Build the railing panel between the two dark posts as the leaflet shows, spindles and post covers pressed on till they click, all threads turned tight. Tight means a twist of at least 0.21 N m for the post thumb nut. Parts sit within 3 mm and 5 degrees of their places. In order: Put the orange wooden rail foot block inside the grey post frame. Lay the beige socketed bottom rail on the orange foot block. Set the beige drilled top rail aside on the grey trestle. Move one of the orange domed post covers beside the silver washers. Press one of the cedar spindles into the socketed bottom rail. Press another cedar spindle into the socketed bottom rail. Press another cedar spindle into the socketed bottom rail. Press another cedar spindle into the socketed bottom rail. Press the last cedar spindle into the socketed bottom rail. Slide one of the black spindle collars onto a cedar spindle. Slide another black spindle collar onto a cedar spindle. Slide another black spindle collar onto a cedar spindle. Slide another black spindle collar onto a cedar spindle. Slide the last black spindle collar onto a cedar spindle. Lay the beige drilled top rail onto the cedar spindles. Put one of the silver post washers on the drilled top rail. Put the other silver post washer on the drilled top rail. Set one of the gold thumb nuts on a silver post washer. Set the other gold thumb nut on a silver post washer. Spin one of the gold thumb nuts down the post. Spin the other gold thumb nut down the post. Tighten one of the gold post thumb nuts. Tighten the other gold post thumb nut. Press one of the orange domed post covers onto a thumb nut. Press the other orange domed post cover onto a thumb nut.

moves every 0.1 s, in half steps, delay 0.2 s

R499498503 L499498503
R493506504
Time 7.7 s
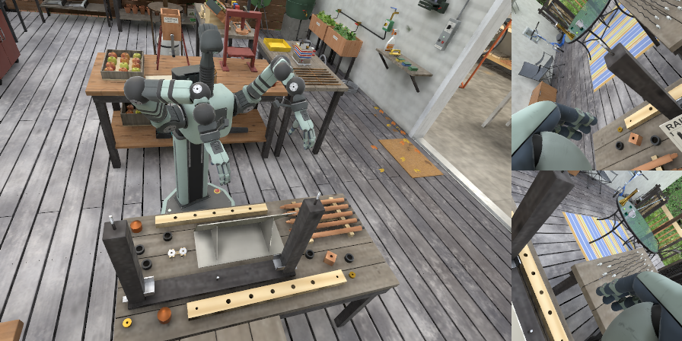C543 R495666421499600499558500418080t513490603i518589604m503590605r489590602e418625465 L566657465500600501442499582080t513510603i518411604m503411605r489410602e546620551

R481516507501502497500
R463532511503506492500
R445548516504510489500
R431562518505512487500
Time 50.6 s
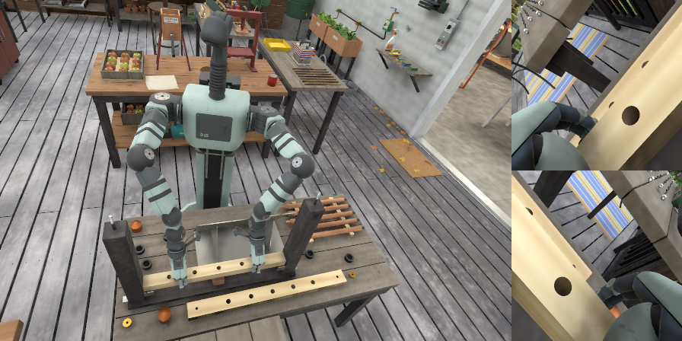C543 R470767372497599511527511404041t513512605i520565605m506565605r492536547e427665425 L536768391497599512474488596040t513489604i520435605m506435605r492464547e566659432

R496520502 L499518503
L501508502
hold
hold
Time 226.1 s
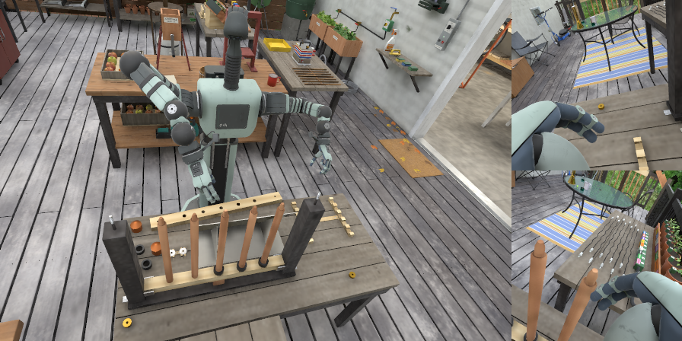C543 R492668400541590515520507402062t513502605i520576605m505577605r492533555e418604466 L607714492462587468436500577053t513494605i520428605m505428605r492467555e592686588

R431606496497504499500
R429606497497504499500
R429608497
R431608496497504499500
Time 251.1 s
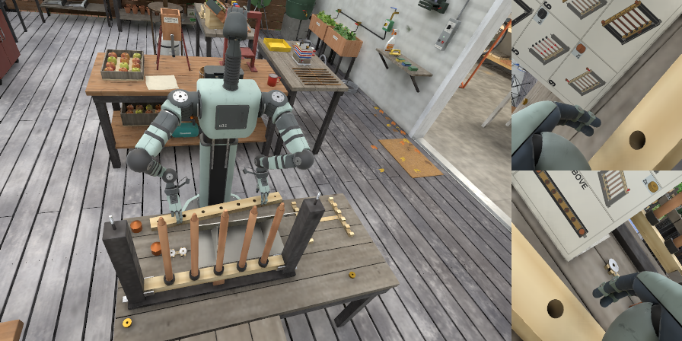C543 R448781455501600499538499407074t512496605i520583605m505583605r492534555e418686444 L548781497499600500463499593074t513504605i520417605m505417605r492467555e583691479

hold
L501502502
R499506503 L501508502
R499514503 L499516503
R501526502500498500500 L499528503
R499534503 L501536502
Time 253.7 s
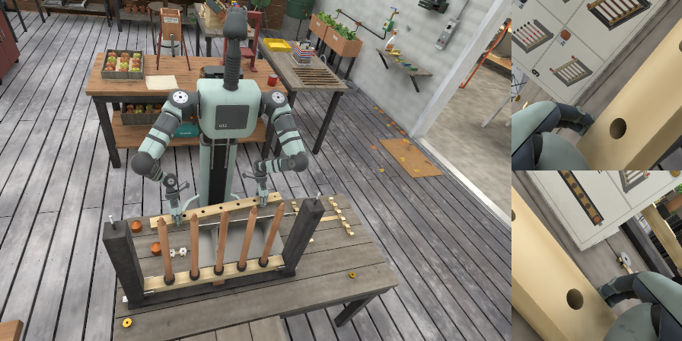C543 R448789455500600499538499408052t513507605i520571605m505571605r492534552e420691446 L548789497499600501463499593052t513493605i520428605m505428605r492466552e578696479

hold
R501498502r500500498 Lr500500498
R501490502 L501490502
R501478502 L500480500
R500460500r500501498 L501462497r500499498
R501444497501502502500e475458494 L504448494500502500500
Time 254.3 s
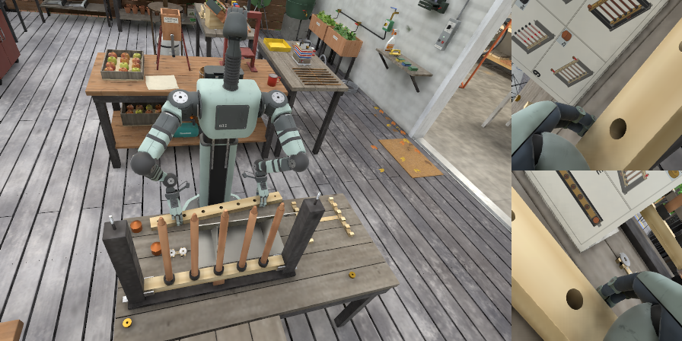C543 R448788455500600499538499408052t513506605i520571605m505571605r492534549e420690445 L548788497499600501463499593052t513493605i520428605m505428605r492466549e579696479

R505428491e461440497 L508434485501504502500
R508420485499504503500e467432492 L513430472
R512418474499506503500r500501499e488418484 L519432453499504503500r500499500
R514422464499506503500e507400477 L521436439500506504500
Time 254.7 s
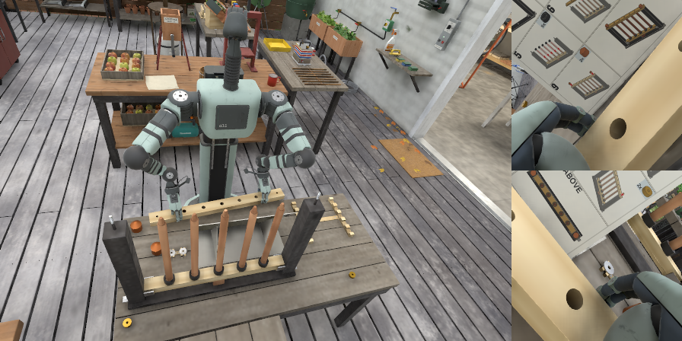C543 R448776454499600499537500407052t513506605i520571605m505571605r492535548e415682444 L549777494498600501465498594052t513493605i520428605m505428605r492465547e583688477

R515426457499506503500e525386479 L521440430499508503500
R512434456499506503500 L518444431499508503500
R508446463500506500500 L510454442499506503500e587466573
R505456469 L503460452e604524608
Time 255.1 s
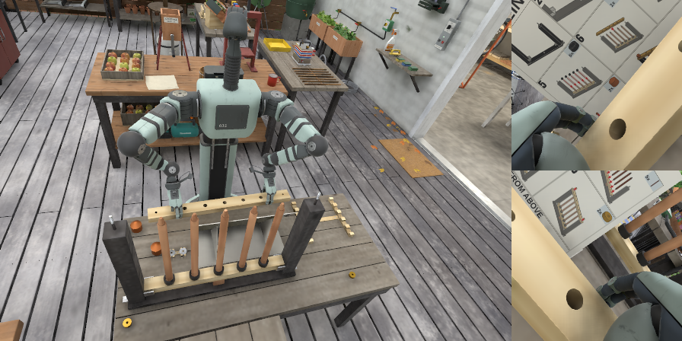C543 R450760445497600499533500406052t513506605i520571605m505571605r492536547e415663440 L553764481496600501469498595052t513493605i520428605m505428605r492464547e591668476

R505460473499504498500 L508460456498504501500e572534588
R504454467499504498500 L508450447499504498500e515504517
R499450456 L502442439499504498500e489472481
R495440449499502498500 L497430435499502498500e477442467
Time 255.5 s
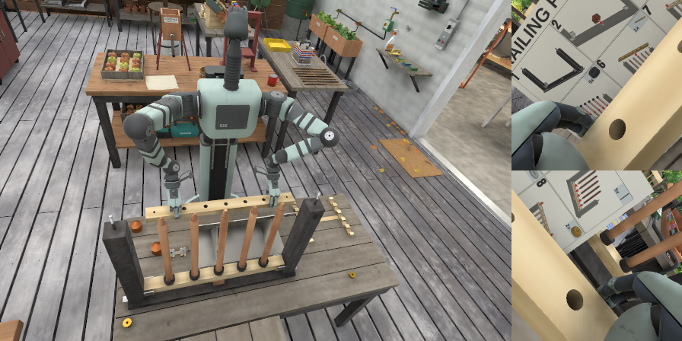C543 R451751438496600498530499404052t512506605i520571605m505571605r492536547e423643439 L555756470495600500473498596052t512493605i520428605m505428605r492464547e607667492

R493434450501504497500 L494426438499502498500e477434471
R493422450 L491414440499502498500
R493414450499500498500 L488408444499502498500
R492410451 L488404448
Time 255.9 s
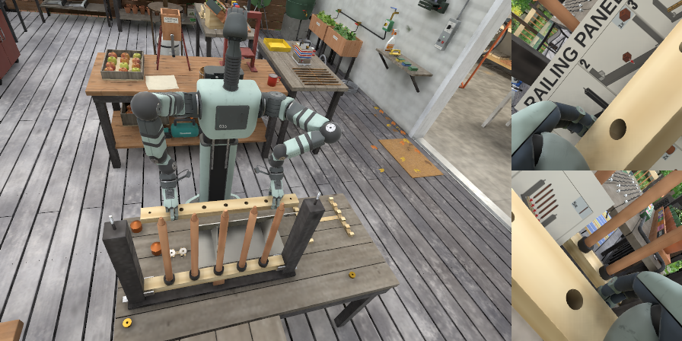C543 R450741429497600499527500404052t513506605i520571605m505571605r492536547e431625444 L555744458497600500474499597052t512493605i520428605m505428605r492464547e604658488

R492408451 L486402449e474410502
R492406451e524436562 L485400452
R492404451501498497500e520446559 L486400453501500497500
R493402450e514456556 L486400453e469424515
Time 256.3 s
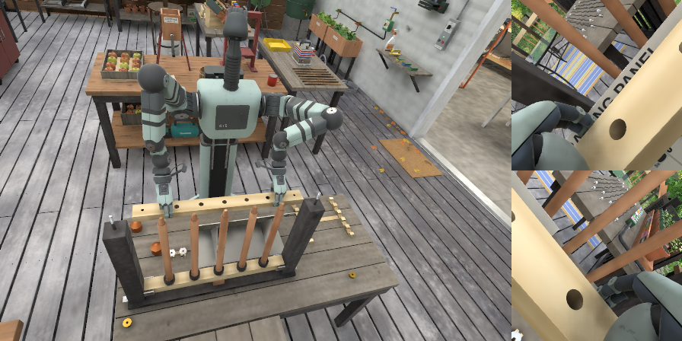C543 R447720417498600499527499404052t513506605i520571605m505571605r492536547e435607457 L553722445498600500475499597052t512493605i520428605m505428605r492464547e600640487

R495404449e508466549 L488400452e470428517
R495404449500498500500e508474543 L488398452500498500500
R496406451 L491400453
R500406449500496500500 L492402453
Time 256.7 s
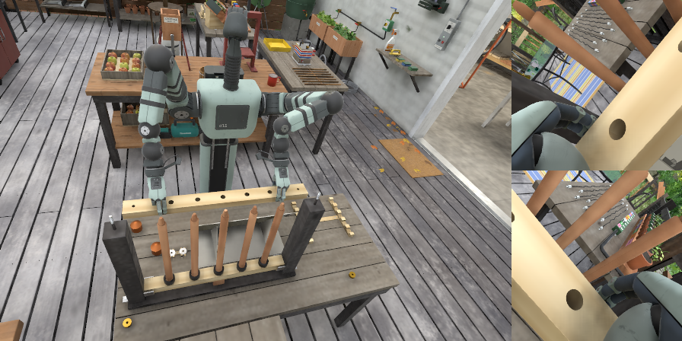C543 R446701406499600499527500404052t513506605i520571605m505571605r492536547e437597469 L551702435500600501474499597052t512493605i520428605m505428605r492464547e594624490

R501404448 L494402452500500500500e468456511
R503402452 L497402453e459452511
R502402454 L500400453
R503402456 L500400455
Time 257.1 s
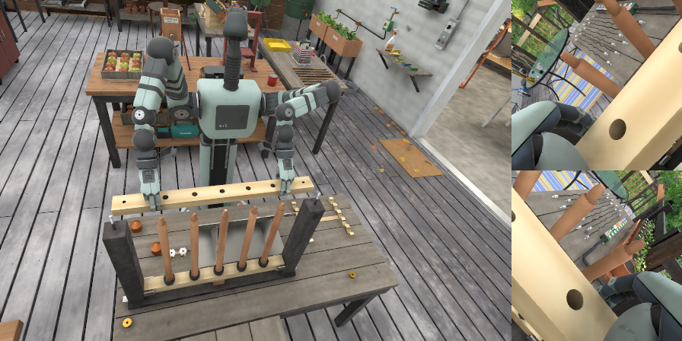C543 R445681395499600500528500404052t513506605i520571605m505571605r492536547e438593476 L550682425500600502473498596052t512493605i520428605m505428605r492464547e589615493

R506406457 L503406456e454470498
R508414458 L506416453e449472496
R510426457498502501500 L509430449497502499500e450482489
R512448452 L511450446
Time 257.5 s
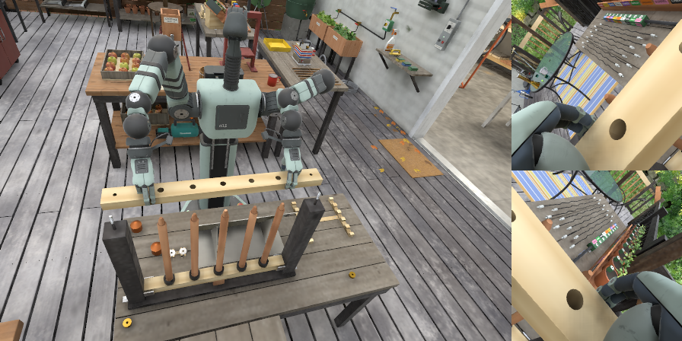C543 R446662385499600500528500404052t513506605i520571605m505571605r492536547e439592478 L551662415499600502473498596052t512493605i520428605m505428605r492464547e580607495

R514466446 L515470444
R514490446 L515492444500502500500
R514504451 L513504449
R509508464 L509508464
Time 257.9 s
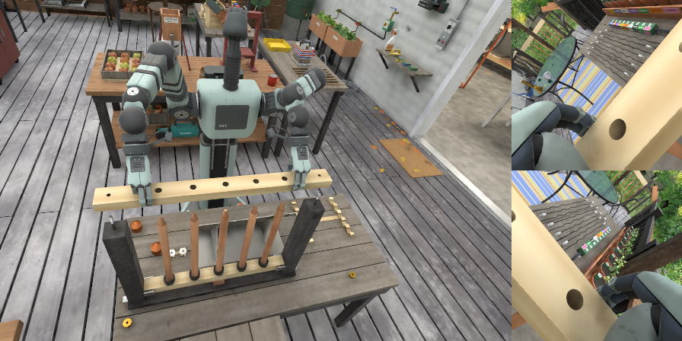C543 R448652375499600499527500404052t513506605i520571605m505571605r492536547e439595472 L553653403500600501474499597052t512493605i520428605m505428605r492464547e571605491

R506502481 L506504481
R505498496 L505500497
L503498505
hold
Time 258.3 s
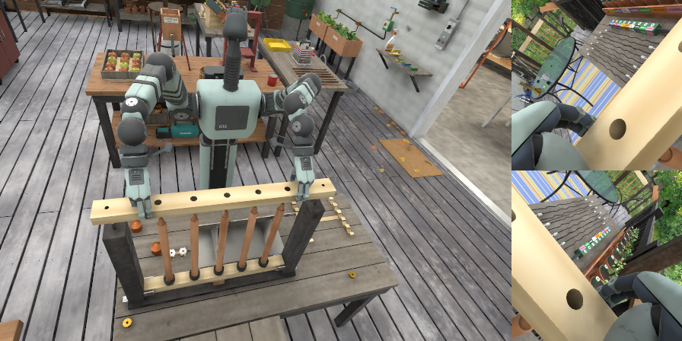C543 R450654367499600500527500404052t513506605i520571605m505571605r492536547e440600464 L554655395500600502475498597052t512493605i520428605m505428605r492464547e566608486

L502498504
hold
hold
R500498504 L500500504
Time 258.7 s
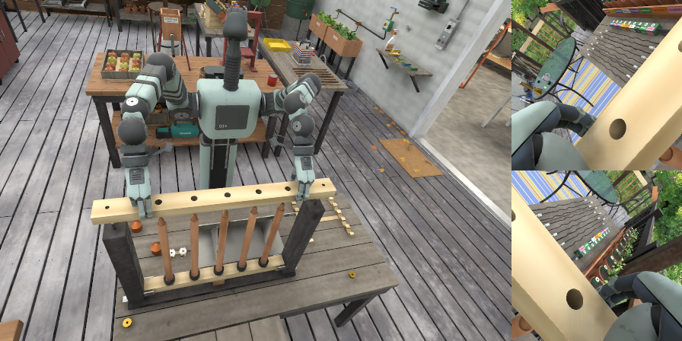C543 R450654367499600499527500404052t513506605i520571605m505571605r492536547e440601464 L555655396500600501475499597052t513493605i520428605m505428605r492464547e566608485

R501502506 L501504506
R503504505 L503508505
R502506504498500501500 L502510504
R502508504 L502510504
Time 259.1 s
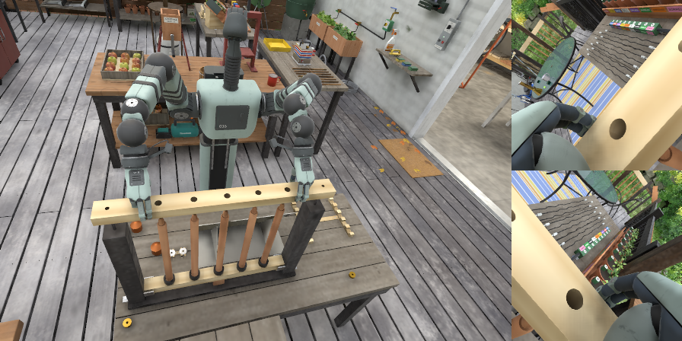C543 R450655367499600499527500404052t513506605i520571605m505571605r492536547e440601464 L554656396500600501475499597052t513493605i520428605m505428605r492464547e566609485

R502508504 L502508504
R502508504 L502508504
R500508504 L500508504
R500508504 L500508504
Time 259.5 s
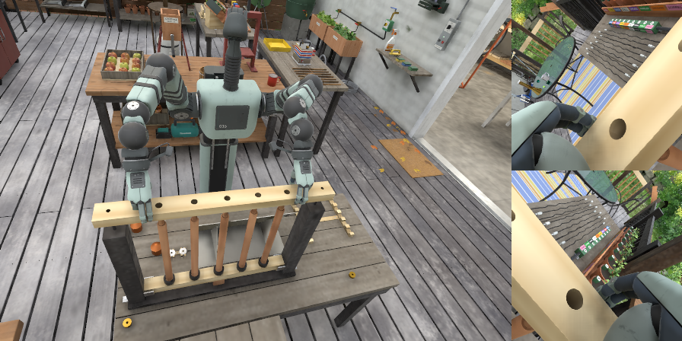C543 R450657367498600499527499404052t513506605i520571605m505571605r492536547e440601464 L555659395500600501475499597052t513493605i520428605m505428605r492464547e567609485

R502508504 L502508504
R502508504 L503510505
R503508505 L503510505
R503508505 L500510504
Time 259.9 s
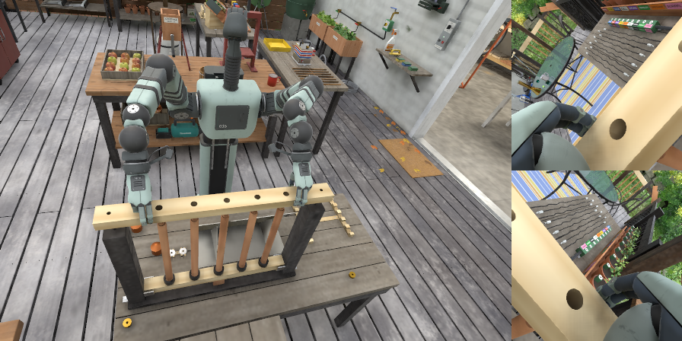C543 R450659367498600499527499404052t513506605i520571605m505571605r492536547e440601463 L555661395500600501475499597052t513493605i520429605m505428605r492464547e568610485

R500508504 L500508504
R500506504 L500508504
R500506504 L500508504
R502506504 L500508504
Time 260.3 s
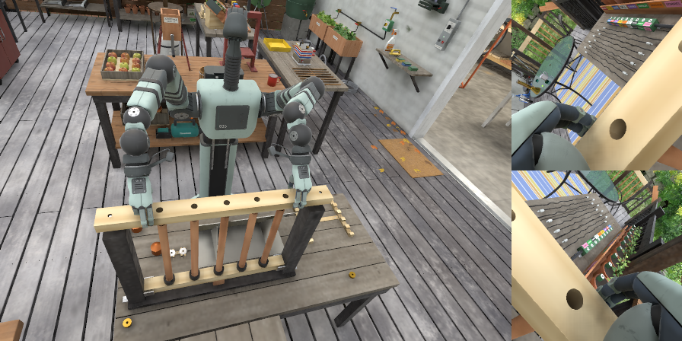C543 R450662367498600499527499404052t513506605i520571605m505571605r492536547e440601463 L555664396500600501475499597052t513493605i520429605m505428605r492464547e570611484

R502508504 L502508504
R502508504 L502508504
R502508504 L500510504
R500508504 L500510504
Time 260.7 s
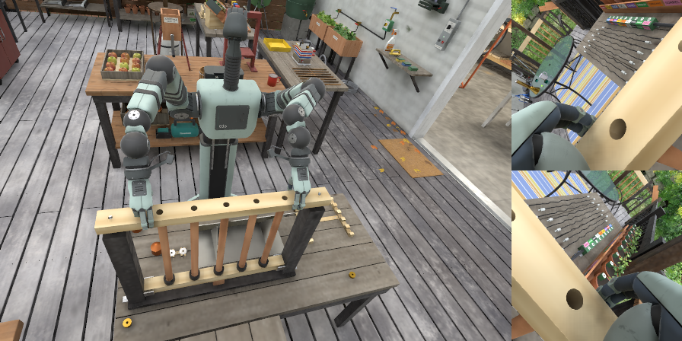C543 R450664367498600499527499404052t513506605i520571605m505571605r492536547e440602462 L555666396500600501475499597052t513493605i520429605m505428605r492464547e570612484

R500508504 L500510504
R503508505 L502508504
R503508505 L503508505
R502508504 L503508505
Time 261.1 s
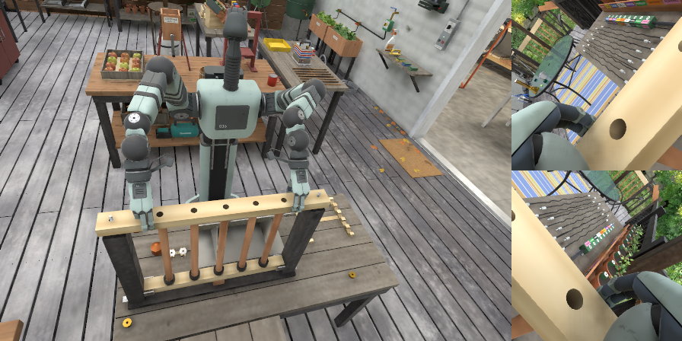C543 R450667367498600499527499404052t513506605i520571605m505571605r492536547e440602462 L554669396500600501475499597052t513493605i520429605m505428605r492464547e571612484

R502508504 L500508504
R500508504 L500508504
R500506504 L500508504
R500502504 L500504504
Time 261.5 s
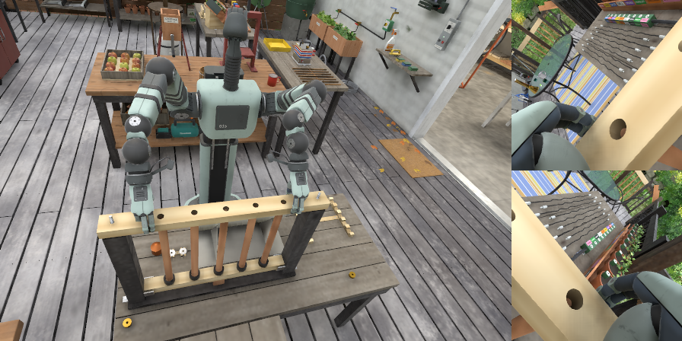C543 R450670367498600499527499404052t513506605i520571605m505571605r492536547e441603461 L555671396500600501475499597052t513493605i520429605m505428605r492464547e572613483

R502498504
L502500504
hold
R502500504t502528495i499485498m499486497 L502502504t501472495i499515499m500514498
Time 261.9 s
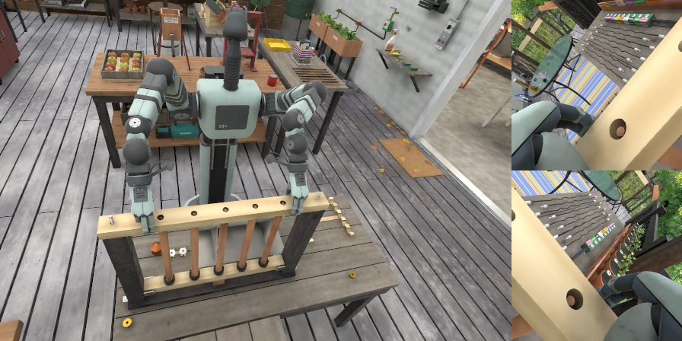C543 R450671367498600499527499404052t513506605i520571605m505571605r492536547e441603461 L555672396500600501475499597052t513493605i520429605m505429605r492464547e572614483

Rt501512499i499494499m500494499 Lt500488499i499506499m500506499
R502498504t500499500i500501500m501500500 L502498504t500501500i500499500m499500500
Rm500501500 Lm500499500
R501496502i500501500m500501500 Li500499500
R502494504t500501500i500501500m500501500 L500492504498500501500t500499500i500499500m500499500
R502492504t500499500i500502500m500502500 L500484504t500501500i500498500m500498500
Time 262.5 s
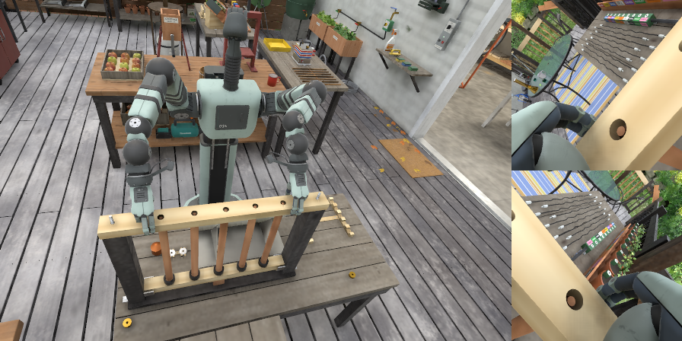C543 R450671367498600499527499404056t513504604i520572605m506572605r492536547e441603460 L555672396500600501475499597056t513496605i520427605m505427605r492464547e572614483

R501480506t500494500i500505500m500506500r500499502 L498468510t500506500i500494500m500494500r500501502
R500466509t500491499i500508500m500509500r500499504 L496454520t500510499i500492500m500491500r500501504
R495454527t500493500i500509500m500509500r500498505 L489448546t500508500i500492500m500492500r500501505
R491448549t500497500i500505500m500504500r500498505 L484452572t500504500i500496500r500501505e522472540
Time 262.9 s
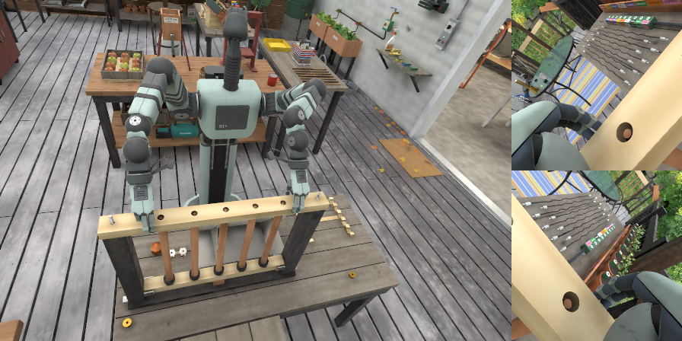C543 R450668367498600499527499404063t513500604i520576605m505576605r492535548e441603461 L554668397499600501475499597063t513499605i520423605m505423605r492465548e572612484

R484460577502496499500m500501500r500499505 L484468599499500503500i500499500m500499500r500501504
R480486596504492498500t500501500 L493488614499498507500t500499500i500501500
R485528592508480494500 L516512615498498514500t500499500r500500502
R491566573513468489500 L539532603497496521500
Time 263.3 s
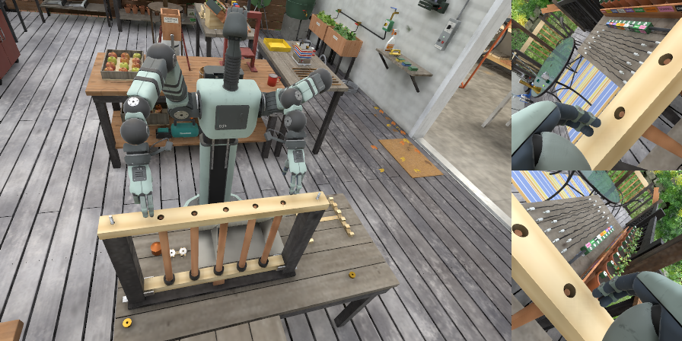C543 R448660376499600499528499404074t513495604i520583605m505582605r492533553e439596471 L551660409499600500475500597075t512505604i520417605m505417605r492466554e577606493

R498600550516458488500 L560552586497494526500
R503618534518450487500 L576564574495492527500
R504620527520448486500 L582568569493492523500
R502612526518452487500 L585572570493490521500
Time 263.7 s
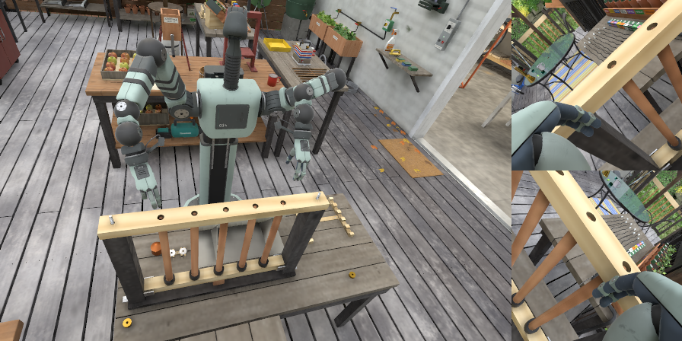C543 R445672392504600507547504412073t513496604i520583605m505582605r492534555e431595474 L558666431485599497472499596073t513504605i520418605m505417605r492466555e597611510

R500586522513462489500 L582572572494490519500
R502558517507474492500 L579572575494488519500
R503530510505486496500 L574572579493486517500
L572574583492486515500
